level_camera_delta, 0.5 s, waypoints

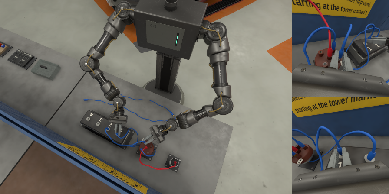R -233 1064 220, -11 50 -86, -99 0 12, 13. L -45 1058 159, -80 41 -43, -48 0 88, 13. Base. Camera 1191, -4 91 41, 100 4 0

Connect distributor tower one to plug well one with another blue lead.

R499524498504500500487 L499523500502501496487 B500500500
